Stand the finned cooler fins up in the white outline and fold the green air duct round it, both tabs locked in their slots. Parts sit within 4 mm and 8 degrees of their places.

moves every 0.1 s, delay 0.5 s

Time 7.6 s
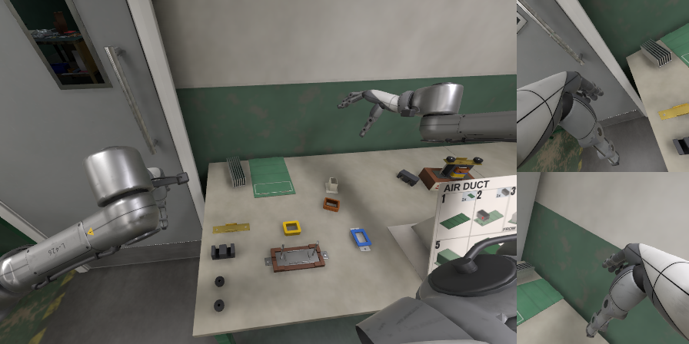C542 R579595409457586527453453575104t509490633i525612635m507613635r489613631e636540302 L442608331500600500539500408104t509510633i525388635m507387635r489387631e383598269

R414528497505475489500
R418521494506476487500
R425515492507477486500
R433509491508478486500
R442505491508480486500
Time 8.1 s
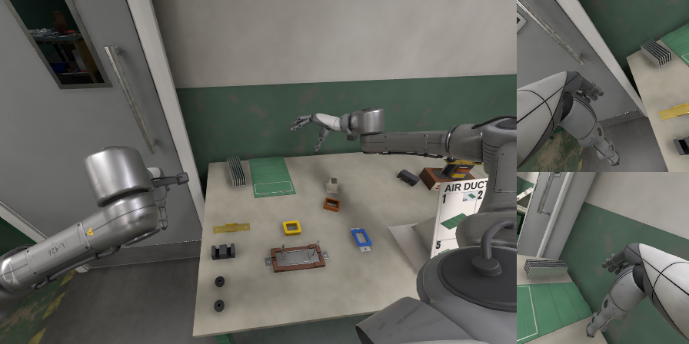C542 R539620417456588514424454547104t509490633i525612635m506613635r489613631e613560329 L442608330500600500539500408104t509510633i525388635m507387635r489387631e383598269

R450501491508482486500
R458498493508484487500
R465496494508486488500
R474495496507489490500
R481495497505492492500
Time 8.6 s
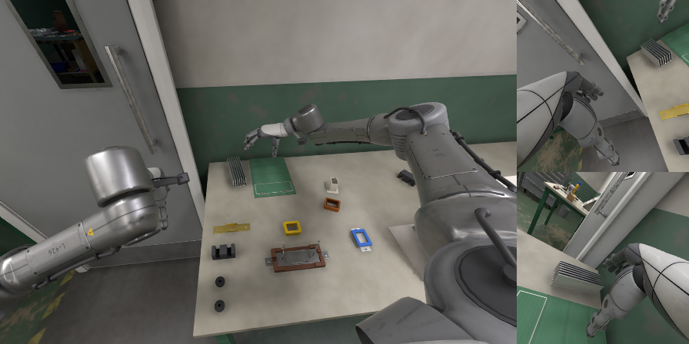C542 R500631414474596510404473503104t509490633i525612635m506613635r489613631e581560346 L443608330500600500539500408104t509510633i525388635m507387635r489387631e384598269

R487495497504495494500
R493496498
R498498498
R500499498500500500500
hold
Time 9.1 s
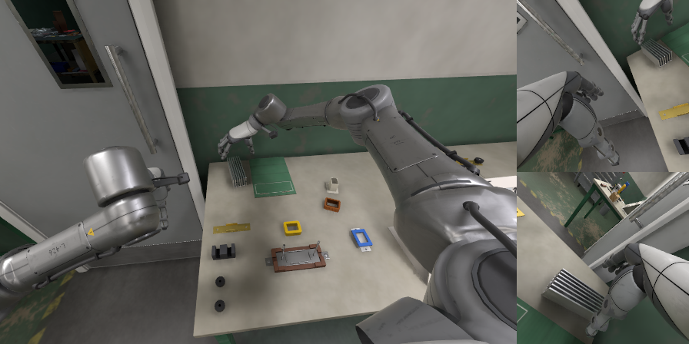C542 R482630413491598518403496476104t509490633i525612635m506613635r489613631e560554350 L443608330500600500539500408104t509510633i525388635m507387635r489387631e384598269

hold
hold
hold
R500498498
R500497497
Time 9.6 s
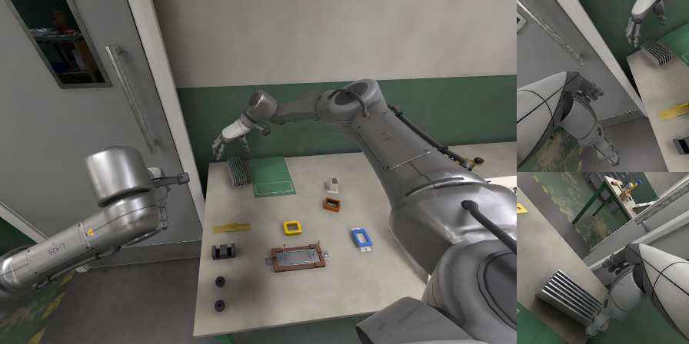C542 R479629413495598520404501472104t509490633i525612635m506613635r489613631e558553350 L443608330501600500539500408104t509510633i525388635m507387635r489387631e384598269

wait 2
R500501498
R501510498t501504501i500496501m500496500r500496500
R502518498t501507501i500493501m500493500r500493500
R503522498t502510500i500490500m500490500r500490500
R503523498t502510500i500490500m500489500r500489500
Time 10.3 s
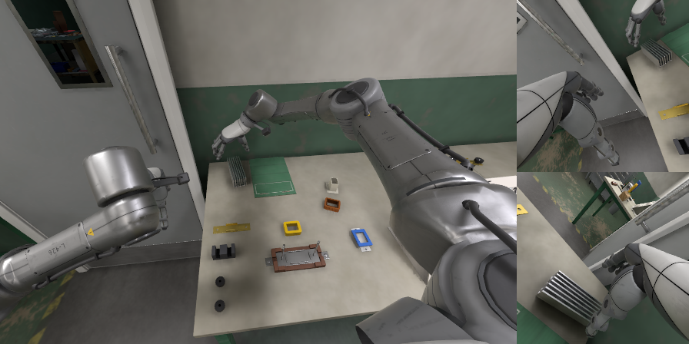C542 R479629412495598520404501473104t509490633i525612635m506613635r489613631e558553350 L443608330501600500539500408104t509510633i525388635m507387635r489387631e384598269

R503523498t502510500i500491500m500489500r500489500
R503523497t502510500i500490500m500489500r500489500
R502521498t502510500i500490500m500489500r500489500
R501519498t502510500i500491499m500489500r500489500
R501517498t502510500i500491500m500489500r500489500
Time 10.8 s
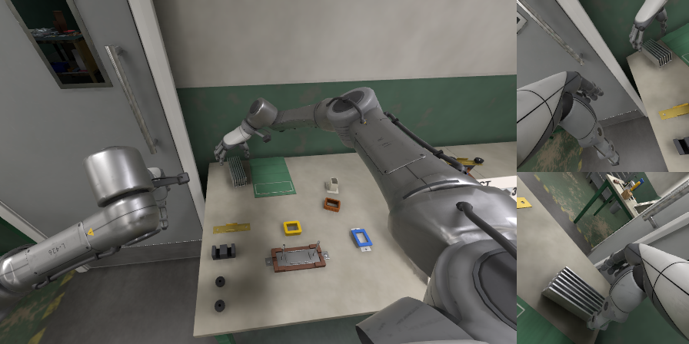C542 R480638412495598520404500473085t510501634i525601636m506602635r489603631e557559350 L443608330501600500539500408104t509510633i525388635m507387635r489387631e384598269

R500515498t502510500i500490500m500489500r500489500
R500509498t501509500i500489500m500490500r500494500
Rt500506499i500497499m500498499r500499500
Rt502525495i499490498m500495498r500497499
R502501499t504542487i498482495m500491496r500494499
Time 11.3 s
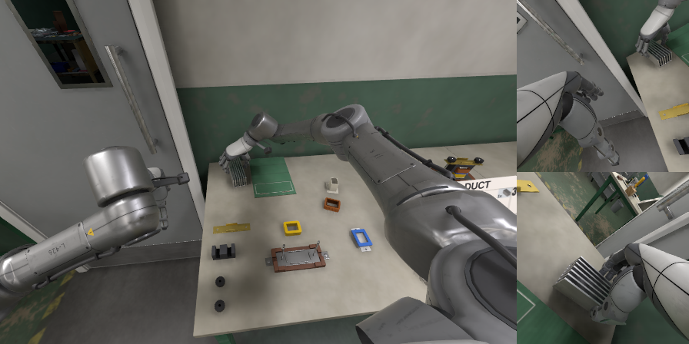C542 R481650412495598520404500472054t513516634i525587635m506585635r489585631e556568349 L443608330501600500539500408104t509510633i525388635m507387635r489387631e384598269

Rt504544485i498478494m500487496
Rt505545485i498474494m500484496r500493499
R500500498500500500500t505544485
Rt504544485
R501498498t505545485
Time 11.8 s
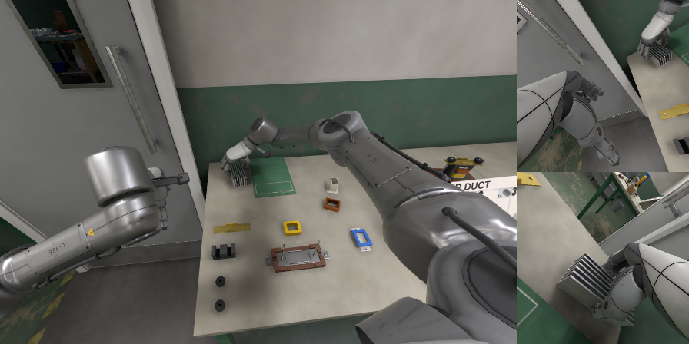C542 R481652412494598520404500472048t513518634i525583635m506583635r489583631e555570349 L443608330501600500539500408104t509510633i525388635m507387635r489387631e384598269

R501486498t505545484
R501472498t504545484e504479503
R504468497500505500500t505545484e511472503
R508473494500510500500t505545484
R511483492500514500500t504545484
R510488493500516501500t504545484
R511492493500517501500t504545484
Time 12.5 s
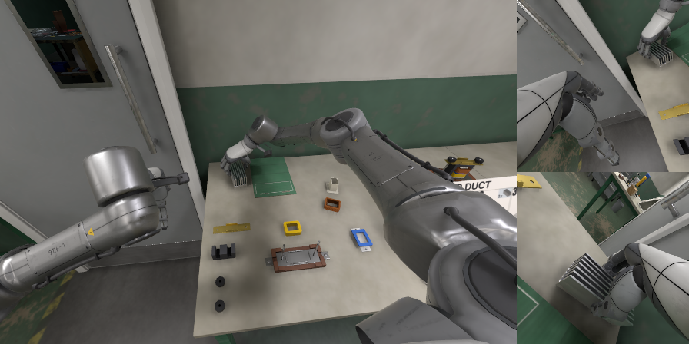C543 R481648411495598520404500472048t513518634i525582636m507582635r489583631e557565349 L443608330501600500539499408104t509510633i525388635m507387635r489387631e384598268

R511493492500517500500t504545484
R511494492500517500500t504545484
R511494492500517500500t504545484
R512494492500517500500t504545484
R512494492500517499500t504545484
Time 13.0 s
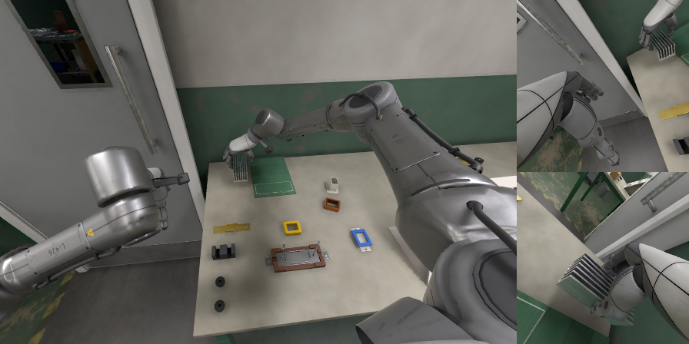C542 R486640408500598521400500498048t513519634i525582636m507583635r489583632e568552349 L443608330501600500539500408104t509510633i525388635m507387635r489387631e384598269

R512495492500517499500t504545484
R512495492500517500500t504545484
R512495492500517500500t504545484
R512494492500517499500t504545484
R511493493501517499500t504545484e484478497
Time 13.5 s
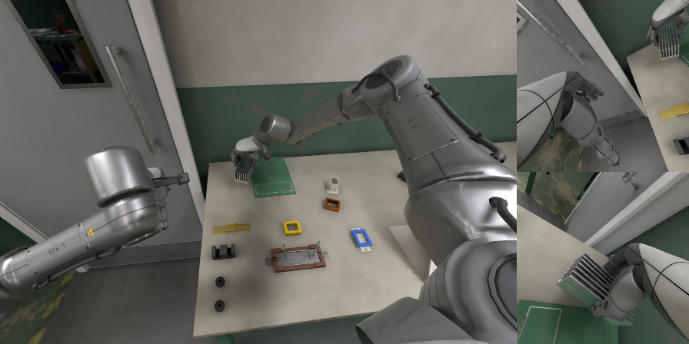C542 R493639405506598520405500530048t513519634i525582636m507583635r489583632e571539348 L443608330500600500539500408104t509510633i525388635m507387635r489387631e384598269

R512493493501517499500t504545484e492485497
R514496491500518499500t504545484e496491498
R512495492500518499500t504545484e496492498
R512495492500517499500t504545484e495494499
R512495492501517499500t504545484e495495499
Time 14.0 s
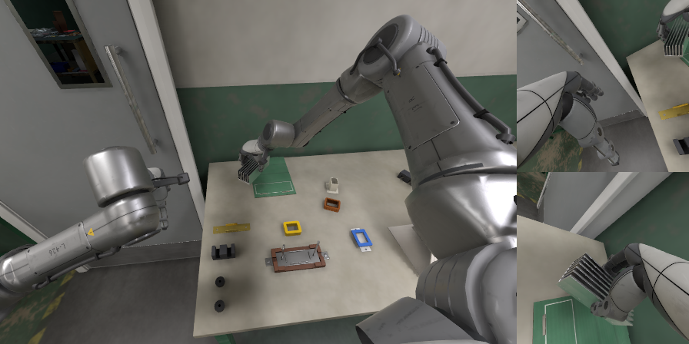C542 R500637401511598517419499559048t513519634i525582636m507583635r489583631e565524346 L443608330501600500539500408104t509510633i525388635m507387635r489387631e384598269

R512495493501517499500t504545484e497499500
R512495493500517499500t504545484e498500500
R511496494500517499500t504545484e499502501
R509497494500517499500t504545484e499506502
R507498494500517499500t504545484e499509503
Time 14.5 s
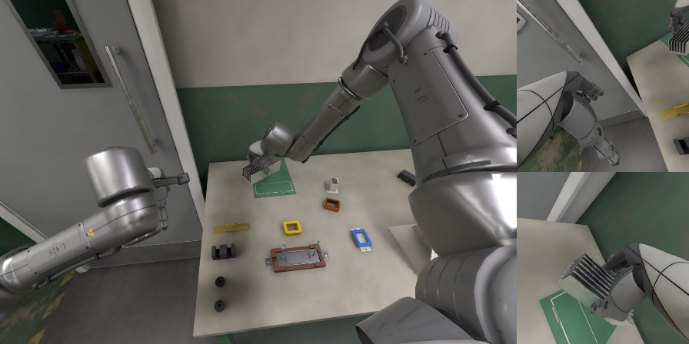C542 R507636397517598512444500583048t513519634i525582636m507583635r489583631e565520345 L443608330501600500539500408104t509510633i525388635m507387635r489387631e384598269

R506499494500516500500t504545484e500512503
R507505494500512500500t504545484e504517504
R508512494500507499500t504545484e508523505
R504518496t504545484e506530506
R500520497t504545484e506529505
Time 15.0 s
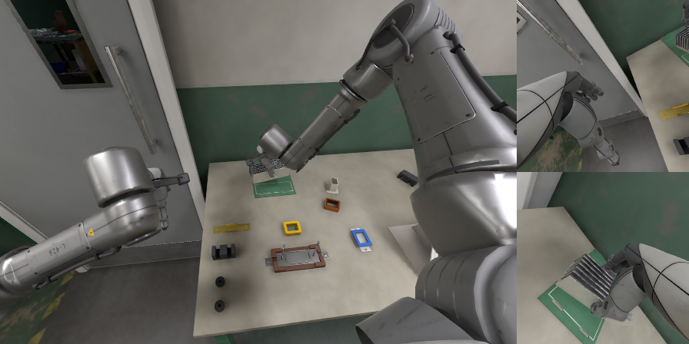C542 R513635394520598506470500595048t513519634i525582636m507583635r489583632e567520345 L443608330501600500539500408104t509510633i525388635m507387635r489387631e384598269

R499513498500500500500t504545484m499484495
Rt504545484
Rt504545484
Rt504545484
Rt504545484
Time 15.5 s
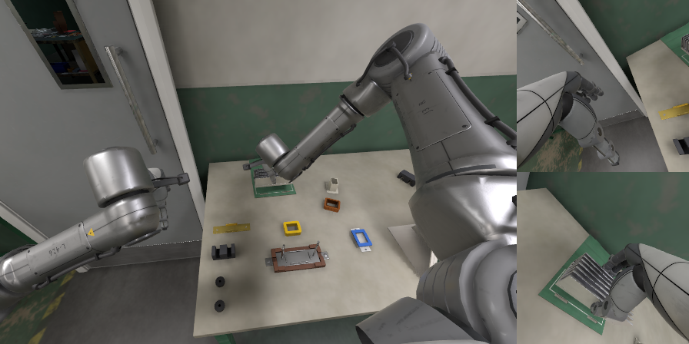C542 R516642392521598502486501599048t513519634i525582636m507583635r489583632e571529347 L443608330500600500539500408104t509510633i525388635m507387635r489387631e384598269

Rt504545484
Rt504545484
R499497500t503545484
Rt503545484
Rt503545484
Rt503545484
Rt503545484
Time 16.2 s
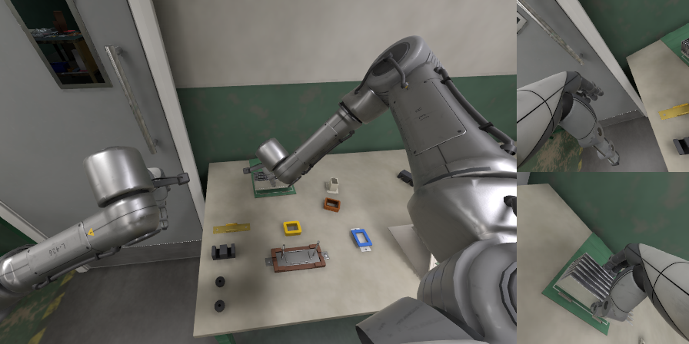C542 R516645392521598502486501599048t513519634i524582636m507582635r489583631e572534347 L443608330501600500539500408104t509510633i525388635m507387635r489387631e384598269

R501500499t503545484
R504506500t503545484e506516501
R505509501500501500500t503545484e509522501
R504509501t503545484e506519501
R501506500t503545484e502516501
R500505498t503545484e501514501
R500503498t503545484e502511500
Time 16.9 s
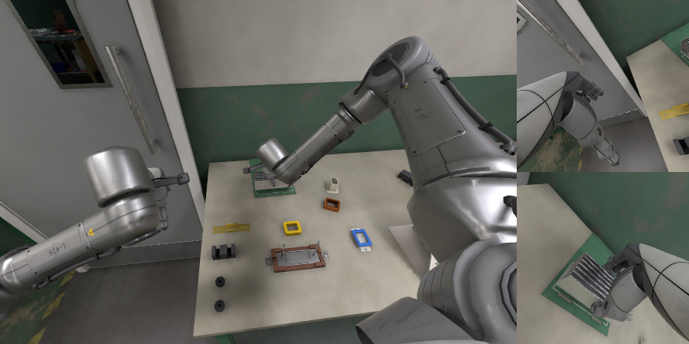C542 R516645392521598502486501599048t513519634i524582636m507582635r489583631e572534347 L443608330501600500539500408104t509510633i525388635m507387635r489387631e384598269

Rt503545484e500506500
Rt503545484r501493498
Rt503545484
Rt503545484
R500499499t501524495i499487498m500492498r500496500
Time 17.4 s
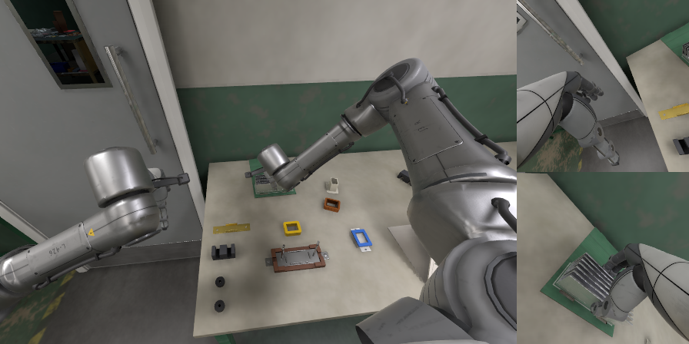C542 R517652393521598502487501599048t513518634i524582636m507582635r489583632e576545347 L443609330500600500539500408104t509510633i525388635m507387635r489387631e384599269

Rt500501500i500500501m500499500r499500500
R500499498t500499500i500501500m500501500r500501500
Rr500501500
R500491498t500500499i500501500m500501500r500501500
R499476498i500501500m500501500r500501500
R500468499499501501500t499496500i500504500m500505500r500505500e504478497
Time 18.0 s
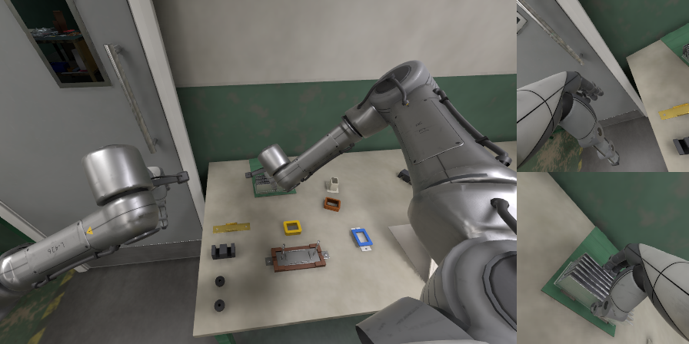C542 R517651393521598502487501599048t513518634i524582636m507583635r489583631e577544347 L443607330501600500539500408104t509510633i525388635m507387635r489387631e384597269

R505469501498504503500t499492500i500507499m500508499r500508500e506479496
R510476504496507505500t499491500i500510499m500510499r500510500e510484495
R514484507493510507500t499492500i500510500m500510500r500510500e513489494
R515487509492511509500m500506500e513491494
R516488508493512509500t500498500i500502500m500502500r500503500
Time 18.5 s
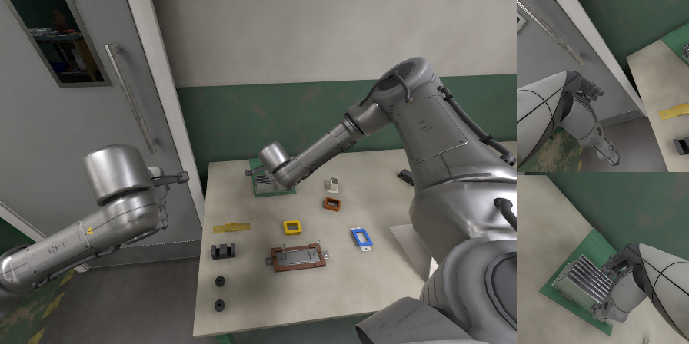C542 R517646393521598502487501599053t513516634i525585636m507585636r489585631e578541347 L443607330501600500539500408104t509510633i525388635m507387635r489387631e384597269

R515489506494511508500i500499500m500499500r500499500
R512491505495508506500
R508493504497505504500r500499500
hold
hold
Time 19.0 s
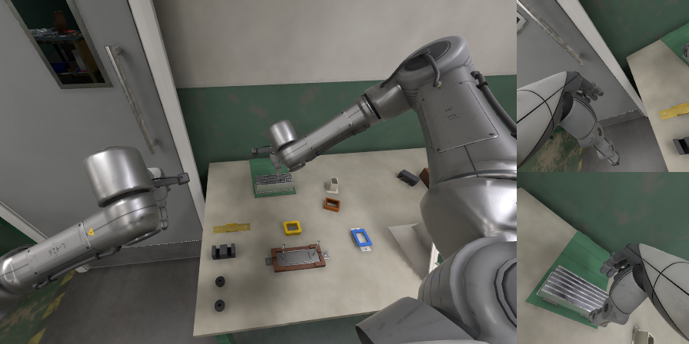C542 R523635396508599489502510599077t511505634i525598636m507598635r489598631e587532343 L443608330501600500539500408104t509510633i525388635m507387635r489387631e384598269

hold
hold
hold
Rt500498500i499502500m499494499r500499500
Rt499494501i497508501m499476490r499482496
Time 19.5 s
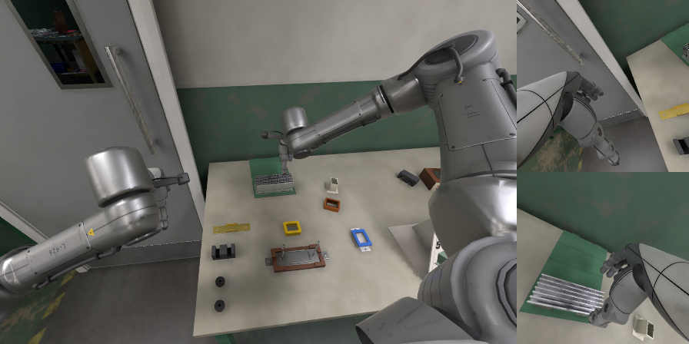C542 R527632398498598483512517598075t511505634i525597636m507597635r489597631e590531341 L443608330501600500539500408104t509510633i525388635m507387635r489387631e384598269

Rt498489501i494513500m499455467r499456478
Rt498487499i493512498m501459452r500449452
Ri495507498m501477457r501467448
Rm501494477r502489467
Rm500499492r501499488
Rr500500494
hold
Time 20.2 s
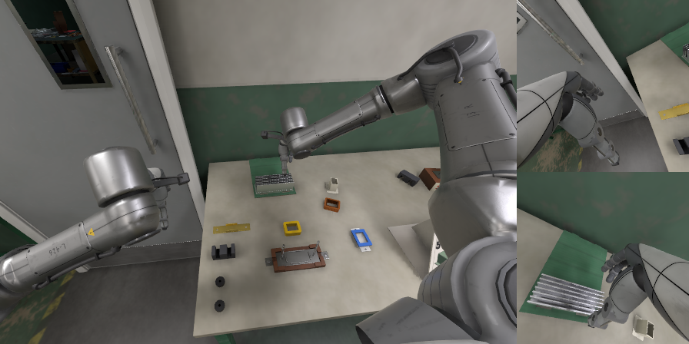C542 R527633398498599483512517598073t510499635i522605636m506571624r488576626e590531341 L443608330501600500539500408104t509510633i525388635m507387635r489387631e384598269

Rt500501501i499497501
R501499501499503501500t501507501i499492501 L505502503501501500500t501496501i500504501m500504500r500504500e499493504
R502501503497508502500t502510501i500489501 L514507510t501493501i500507501m500507500r500507500e498483510
R503502506496511504500t501510500i500489500 L523510516502502500500t502490500i500510500m500510500r500510500e501476517
R504503508495514505500t501506499i500490499 L530512520502503500500t502490500i500510500m500511500r500511500e507475522
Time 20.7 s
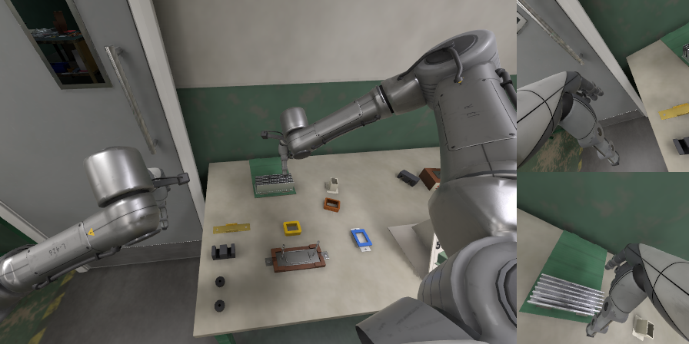C542 R527633398498599483512517598073t509490633i517612634m506547581r489543573e590531341 L443608330501600500539500408104t509510633i525388635m507387635r489387631e384598269

R505503508495515505500t501504499i500490496 L533514523502504500500t502490500i500510500m500511500r500511500e515483523
R504503508495515505500t501506500i500495498 L534514524503504500500t500498500i500505500m500505500r500506500e522495521
R504504508495515505500i500497497 L533514523503504500500t500488500i500506500m500503500r500505500e526503518
R504503508495515505500t501504499i500500499 L533514523504504500500t500499500i500499500m500501500r500501500e528505517
R505502508495515505500t501504497 L533514522504504500500t501497500i500502500m500504500r500504500e528505516
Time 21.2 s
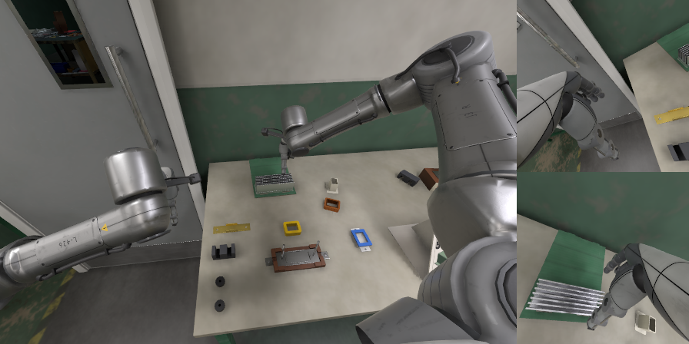C542 R528633400493598479521522595058t510500635i516601636m506547580r489543571e589532342 L448611335500600501537501407092t510503634i525395636m506394635r489394631e384592273

R505502507495515505500t500503498i500499500 L532514522503503500500t500496500i500503500m500502500e528506514
R504501507495515505500t500505501i500494500m500500499r500500499 L529512521503503500500t501478498i499513500m500506500r500502500e527504513
R503502507495515504500t500500499i500500501m501500500r501500500 L527512519503503500500t500501500i500499500m500501500e524503510
R503502507494515504500t500500498i500502500 L525512518503503500500t499502500i500500499m500502500e523503509
R504501508495515505500r500500501 L525511518503503500500t498512500i501495499m500499500e523503508
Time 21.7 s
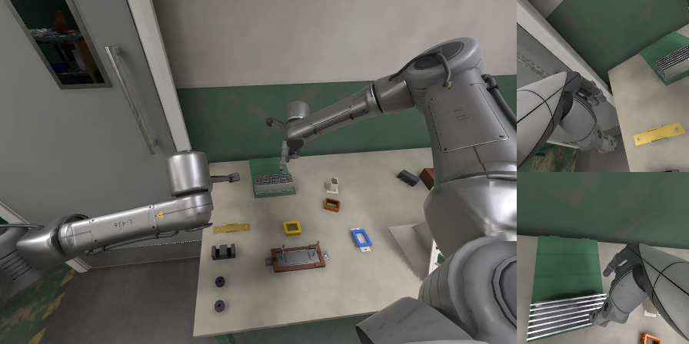C542 R529636405476594474543534583046t511507634i516591632m506547580r489543571e587534343 L466619348499600505531505405069t512490634i525406636m506404635r489405631e396588284

R505501508495515505500 L524510518503503500500e523503508
R505501507495515505500m499500500 L523510517503503500500i500499500e523502507
R504501507495515505500 L523511517t500501500e523502506
R503500507495515505500 L523510516503502499500e524501506
R503501506494515505500 L524510516503503500500
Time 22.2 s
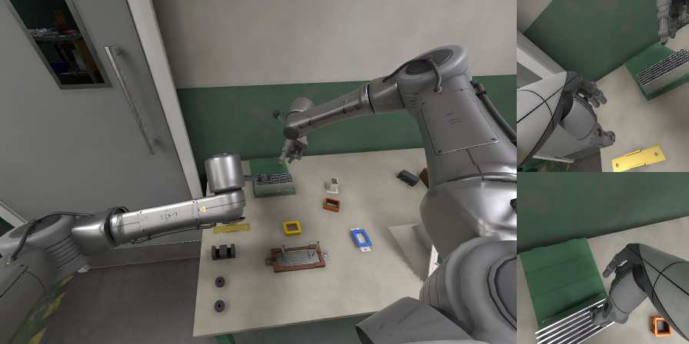C542 R530637409460588473561547564041t512511631i516590632m507547580r490543571e584537344 L482627360498600509525509404061t513486634i525409636m506408635r489407631e410590291

R503501506494515505500 L524510517503503500500
R502501505495514504500 L524510516502503500500
R502502504495514504500 L523510515502503500500
R501506505497512504500 L521510513503503500500
R500513506498508502500 L518510511e521497503
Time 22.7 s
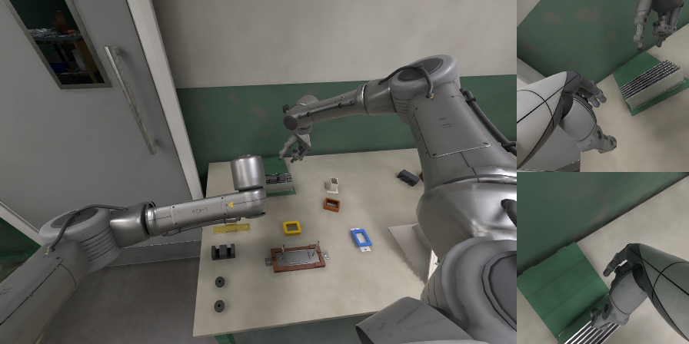C542 R532638415443580479571560537043t512510630i516591632m506547580r489543572e582542345 L496634371498599513521513403067t512491634i525408635m506408635r489407631e425590296

R497518505499504500500 L514511507502501499500e515491505
R494520503500503500500 L508513505e510489505
R494519500 L503513502501501500500e507491504
R496516499 L501513500e505492503
R498510498 L500509499e503494502
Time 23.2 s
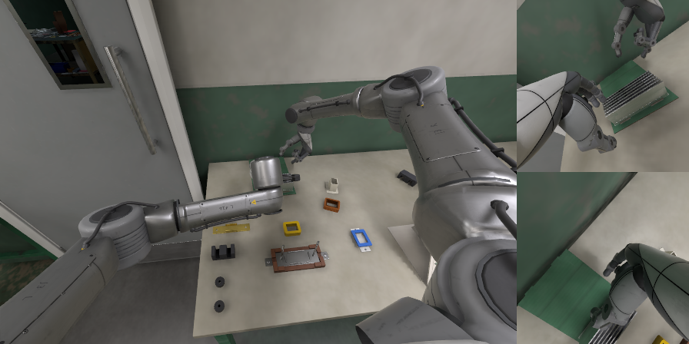C542 R533641419433573488572568513043t512510630i516591632m506547580r489543572e579548346 L508640380498599516515516402066t512491634i525408635m506408635r489407631e438590298

Le502497501
hold
R499501499 L499502499
Li501501501
Ri500503500
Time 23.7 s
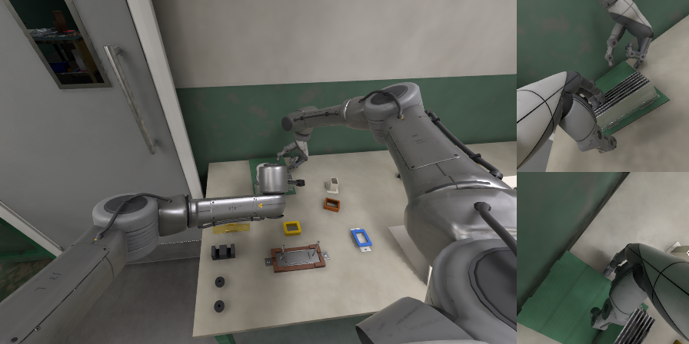C542 R530650421432573490572569510043t512510630i516591632m506547580r489543572e575554347 L511646382498599517514517403066t512491634i525408635m506408635r489407631e441586300

Ri500504500 L499505499
Ri500505501 L499510499
L499515499
L499518499
Ri499504500 L499519500i501502501
L498519500i501503501
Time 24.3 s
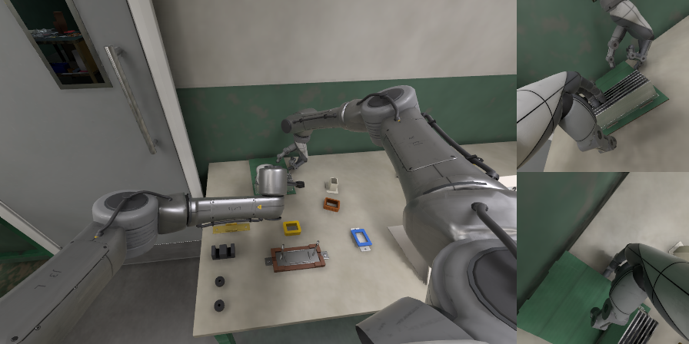C542 R531651422432573490572568511041t512510630i516589631m506547580r489543572e574555348 L511647383498598518514518403067t512491634i525407636m506408635r489407631e441585301

R500502501 L498519501i501504501
hold
Ri499504500 Lm500501500
Li502505501
Lm500501500
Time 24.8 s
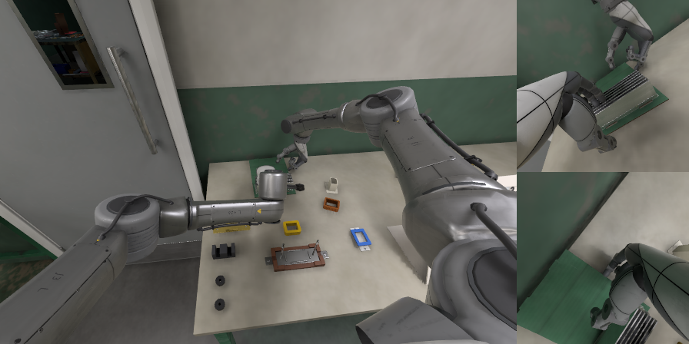C542 R531651423432573491572568511042t512510630i517591632m506547580r489543572e574556350 L512648384499597522514522404068t512491634i524406635m506407635r489407631e442587301

R497501500 L498519500
R492501499i499505500 L498520500i502505502
R488502499 Li502506502
R487503499 Lm501502501
R490504499i500499500
R493505499i501496501 L499521501i502507502
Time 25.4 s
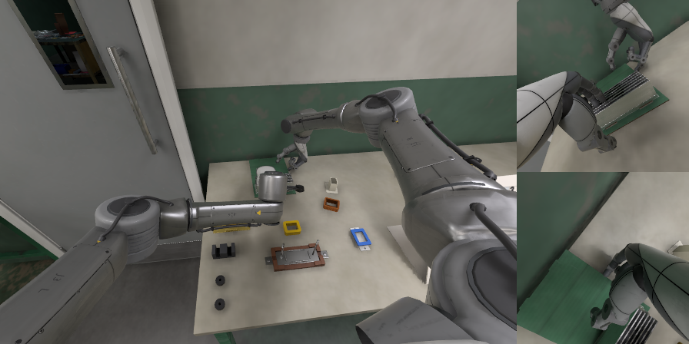C542 R531651423432573491572568511042t512510630i516591632m506547580r489543572e574556350 L512648384499597524514524404067t512491634i524406635m506408635r489407631e442588301

Ri501494501
R494504499i501493501 Li502507501
R493504499i501492501 Li503507501
Ri501490501 Lm500502500
R493503499i501489501 Li503507501
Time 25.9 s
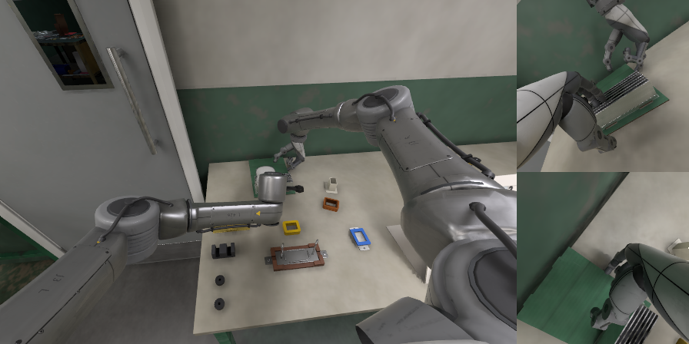C542 R528650423434574491573567511046t512510630i515598631m506547580r489543572e572556351 L511648384499597525515524404068t512491634i524406635m507407635r489407631e441588302

Ri501487501 Li503508501
Ri501486501 Lm499501500
Ri501484501
Ri501483501
Ri501482501
Ri501481500
R492503499i502481500
R493502499i502480499
R493501499i502479499
R493500500 Lm500500499
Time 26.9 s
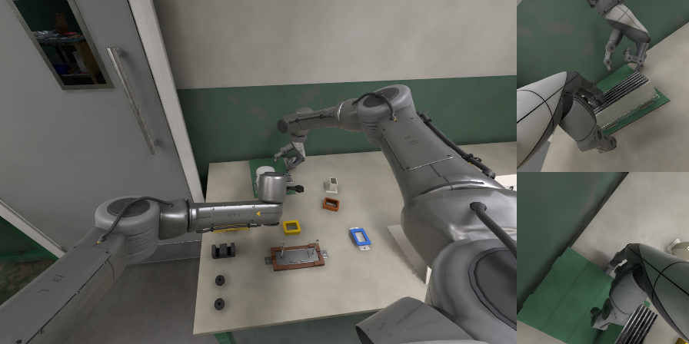C542 R528650423434575491574567511045t512510630i516597632m506547580r489543572e572555351 L511648385499597525515525404067t512491634i525407636m506408636r489407631e441588301

R493499500i501478498
R492498499i501478498
R493497499i501478497 Li503508500
R493497499i502477497 Lm500500501
R493496499
R493495498 Li502509501
